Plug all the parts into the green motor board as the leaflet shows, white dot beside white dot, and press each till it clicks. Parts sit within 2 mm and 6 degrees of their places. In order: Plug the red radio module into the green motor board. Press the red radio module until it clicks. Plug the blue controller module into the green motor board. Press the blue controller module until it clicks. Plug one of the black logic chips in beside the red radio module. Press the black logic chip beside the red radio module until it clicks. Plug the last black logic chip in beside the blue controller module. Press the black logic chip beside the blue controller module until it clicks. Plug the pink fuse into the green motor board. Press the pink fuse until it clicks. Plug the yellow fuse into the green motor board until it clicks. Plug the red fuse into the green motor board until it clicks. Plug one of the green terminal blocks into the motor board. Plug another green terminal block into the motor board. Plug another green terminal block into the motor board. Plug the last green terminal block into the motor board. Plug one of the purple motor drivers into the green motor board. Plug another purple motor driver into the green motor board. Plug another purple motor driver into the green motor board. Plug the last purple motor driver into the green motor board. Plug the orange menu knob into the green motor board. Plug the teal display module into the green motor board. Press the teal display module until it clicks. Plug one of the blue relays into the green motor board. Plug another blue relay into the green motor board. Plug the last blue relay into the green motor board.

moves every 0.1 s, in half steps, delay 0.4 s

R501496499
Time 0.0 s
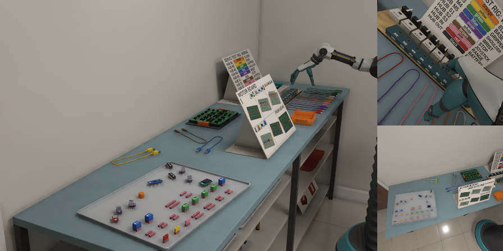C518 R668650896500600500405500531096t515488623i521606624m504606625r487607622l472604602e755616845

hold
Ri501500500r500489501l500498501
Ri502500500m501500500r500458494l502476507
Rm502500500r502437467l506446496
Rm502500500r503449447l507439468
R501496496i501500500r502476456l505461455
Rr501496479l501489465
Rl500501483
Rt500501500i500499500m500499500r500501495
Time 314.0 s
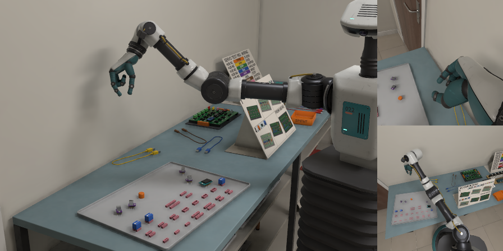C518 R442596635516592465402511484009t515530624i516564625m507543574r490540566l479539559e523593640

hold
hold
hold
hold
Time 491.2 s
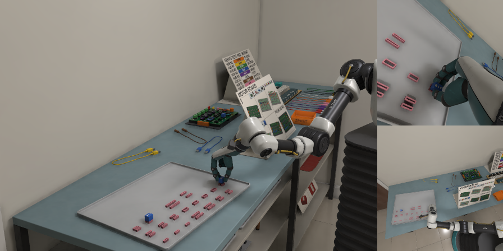C518 R527670623500600500420500560011t515533624i524559626m506560626r490540561l479540555e613646647

R454402553493498502500m500495498r499501498l500501498
R444408565493496502500
R438416574492496503500
R437420581490494502500r500502499
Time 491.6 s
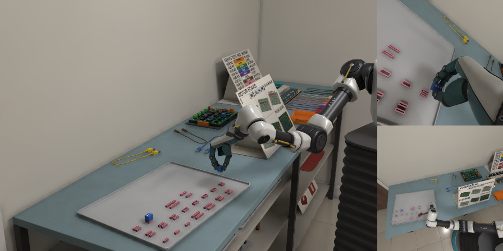C518 R522654628500600497419501559011t515533624i524559626m506559626r490540558l479541553e608642648

R440426584490494502500
R441426589490494502500
R446426592490494502500
R451428596490494502500
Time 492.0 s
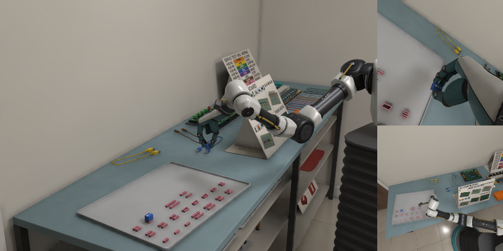C518 R512641640499600492418504557011t515533624i524559626m507560626r490542556l478541551e597633656

R458428600490494502500
R464430602490492502500
R470430605489492501500
R476432607489492501500
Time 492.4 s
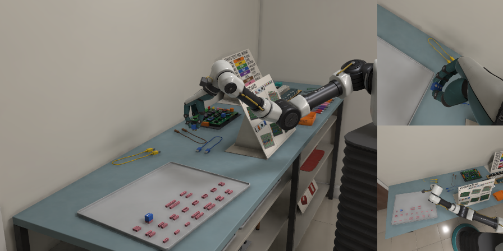C518 R501628657499599486415507553011t515533624i524559626m507560626r490543556l478541551e588623668

R484434610487490499500
R491436611487490499500
R500438613486488498500
R508444610486488498500
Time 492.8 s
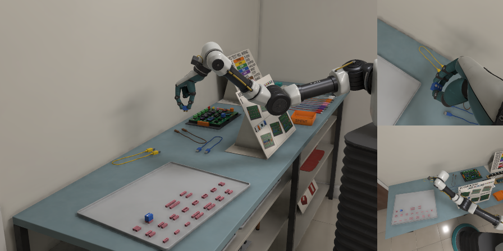C518 R494615677500598478413511548011t515533624i524559626m507560626r490543556l478541551e582611680

R515454600486486498500
R518462581487488499500
R514476547492492500500
R508488518
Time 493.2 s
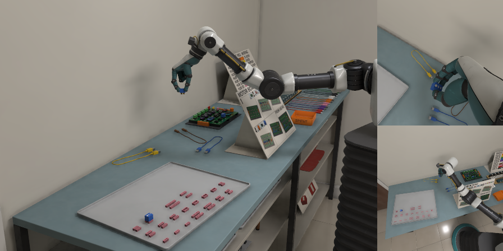C518 R493604698503595470410516540011t515533624i524559626m507560626r490543556l478541551e580599693

hold
hold
R506496500500500500500
hold
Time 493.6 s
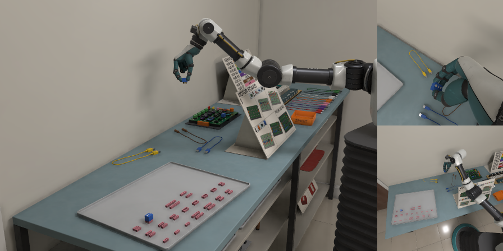C518 R495600708506593464408519533011t515533624i524559626m507560626r490543556l478541551e580593700

hold
B499499500
B496498501
B492495501
